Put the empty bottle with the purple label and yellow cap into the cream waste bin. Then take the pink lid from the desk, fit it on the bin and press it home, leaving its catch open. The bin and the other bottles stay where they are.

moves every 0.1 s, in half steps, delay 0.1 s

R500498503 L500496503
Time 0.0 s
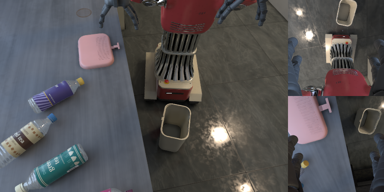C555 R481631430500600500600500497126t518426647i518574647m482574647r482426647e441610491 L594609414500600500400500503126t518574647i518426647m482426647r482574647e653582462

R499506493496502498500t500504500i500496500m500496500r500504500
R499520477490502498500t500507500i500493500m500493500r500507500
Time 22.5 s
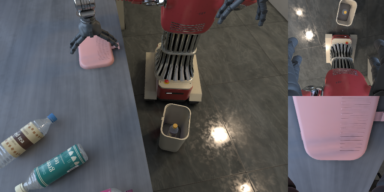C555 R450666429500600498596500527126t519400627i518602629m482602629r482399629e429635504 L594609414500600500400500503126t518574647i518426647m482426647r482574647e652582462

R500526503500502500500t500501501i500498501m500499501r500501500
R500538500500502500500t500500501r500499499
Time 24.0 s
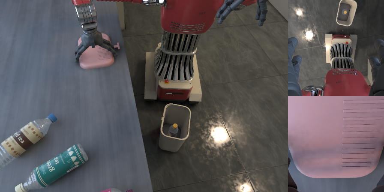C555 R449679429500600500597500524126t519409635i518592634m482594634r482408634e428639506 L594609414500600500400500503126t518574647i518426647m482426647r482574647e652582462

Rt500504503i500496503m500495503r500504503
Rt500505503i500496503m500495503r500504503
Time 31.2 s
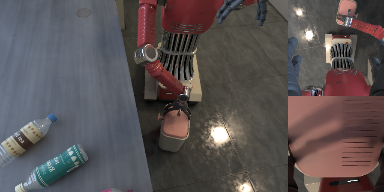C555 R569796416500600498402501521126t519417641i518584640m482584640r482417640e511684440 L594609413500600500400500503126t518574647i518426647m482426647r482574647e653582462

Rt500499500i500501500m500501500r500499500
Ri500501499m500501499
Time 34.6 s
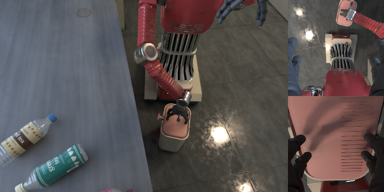C555 R566791405500600500402500521107t519437648i518560649m482560649r482440649e511681439 L594609414500600500400500503126t518574647i518426647m482426647r482574647e653582462

R501512502
R500512500
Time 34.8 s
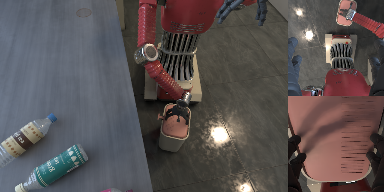C555 R566792405500600500402500521120t519431647i518568647m482567647r482432647e511682439 L594609414500600500400500503126t518574647i518426647m482426647r482574647e653582462

R500510500i500501500
R498510501
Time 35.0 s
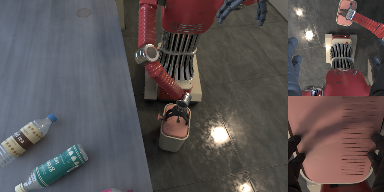C555 R566793405500600500402500521122t519431647i518569646m482569646r482432646e512684439 L594609414500600500400500503126t518574647i518426647m482426647r482574647e653582462

R498516501
R497522503r500499500
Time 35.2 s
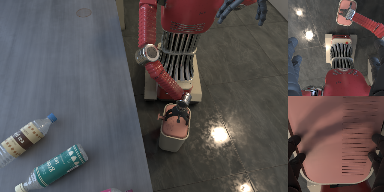C555 R567794405500600500402500521122t519431647i518570646m482570646r482432646e512684440 L594609414500600500400500503126t518574647i518426647m482426647r482574647e653582462

R495526504
R495528504t500499500i500498501m500498501r500498500
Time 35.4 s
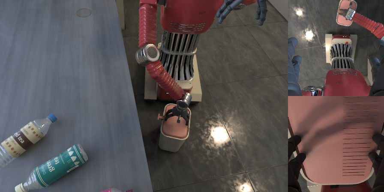C555 R567794404500600500402500521123t518432647i518571646m482571646r482432646e513684440 L594609414500600500400500503126t518574647i518426647m482426647r482574647e653582462

hold
Ri500497501m500497501
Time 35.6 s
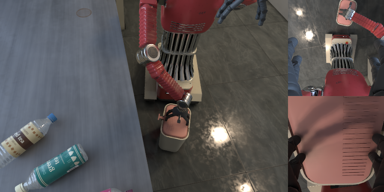C555 R567794404500600500402500521123t518431646i518570646m482570646r482432646e514685440 L594609414500600500400500503126t518574647i518426647m482426647r482574647e653582462

R491514505r500498500
R491502505
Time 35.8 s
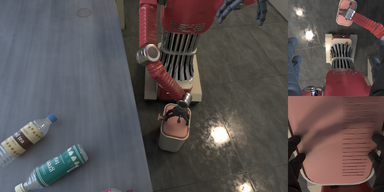C555 R567794404499600500402500521123t518431646i518570646m482570646r482432646e514685440 L594609414500600500400500503126t518574647i518426647m482426647r482574647e653582462

R495488504i500498501m500498501
R497476503i500499501m500499501
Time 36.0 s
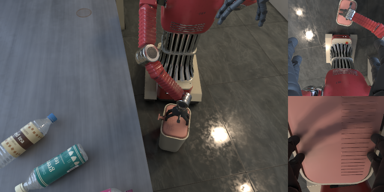C555 R567794405500600500402500521122t519430646i518568647m482568647r482430646e513684440 L594610413500600500400500503126t518574647i518426647m482426647r482574647e653582462

R498476501i500501500m500501500
Rr500501500
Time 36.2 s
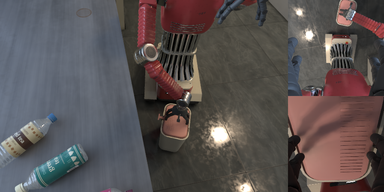C555 R566791405500600500402500521121t519431646i518567647m482567647r482430646e511683439 L594609414500600500400500503126t518574647i518426647m482426647r482574647e653582462

hold
R500496500
R500492500t500499500i500503500m500503500r500499500
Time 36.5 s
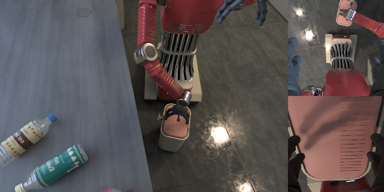C555 R566791405500600500402500521121t519431647i518568647m482568647r482431646e510682439 L594609414500600500400500503126t518574647i518426647m482426647r482574647e653582462

R500476500t500495500i500506500m500506500r500495500
R501454502t500492498i500509498m500509498r500492498e487466488
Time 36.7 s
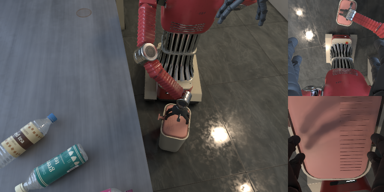C555 R566790405500600500402500521122t519431647i518569647m482569647r482431646e510681439 L594609414500600500400500503126t518574647i518426647m482426647r482574647e653582462

R507432502t500490496i500510496m500510496r500490496e486452483
R517422504t500489494i500511494m500511494r500489494e490448485
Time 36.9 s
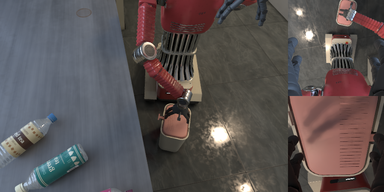C555 R566786405500600500402500521126t519426646i518574646m482574646r482426646e509678437 L594609413500600500400500503126t518574647i518426647m482426647r482574647e653582462

R531416505t500489493i500512493m500512493r500488493
R539422509t500488492i500512491m500512491r500488492
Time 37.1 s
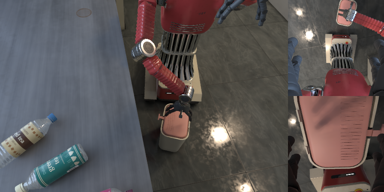C555 R568777405500600500402500521126t519420643i518580644m482580644r482421643e507672435 L594609414500600500400500503126t518574647i518426647m482426647r482574647e652582462

R536438509t500488491i500512491m500512491r500488492
R528454508t500489490i500513491m500513491r500487491
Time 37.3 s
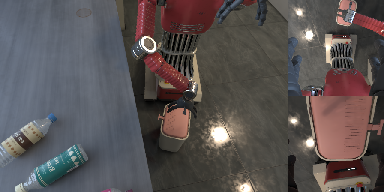C555 R572769406500600500402500521126t519413638i518587639m482587639r482414639e508667434 L594609414500600500400500503126t518574647i518426647m482426647r482574647e652582462

R515476505t500490491i500512492m500512492r500488492
R504490502r500491494
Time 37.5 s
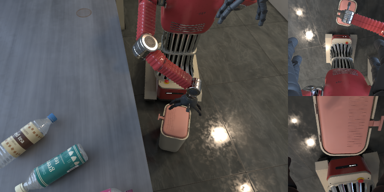C555 R575764407500600500402500521126t519405633i518594634m482594634r482406634e509664434 L594609414500600500400500503126t518574647i518426647m482426647r482574647e652582462

Ri500504497m500504497
R500498500
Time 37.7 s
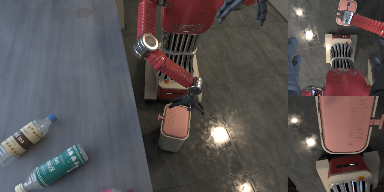C555 R576763407500600500402500521126t519400628i518600630m482600630r482400630e510664434 L594609414500600500400500503126t518574647i518426647m482426647r482574647e653582462

hold
hold
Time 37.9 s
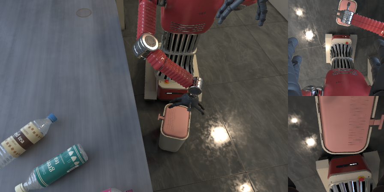C555 R576763407500600500402500521126t519400627i518601630m482600630r482398629e510664434 L594609414500600500400500503126t518574647i518426647m482426647r482574647e653582462

hold
R501498502
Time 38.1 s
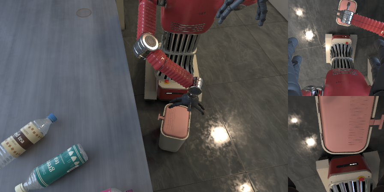C555 R576763407500600500402500521126t519400627i518601630m482600630r482398629e510664434 L594609414500600500400500503126t518574647i518426647m482426647r482574647e652582462

hold
hold
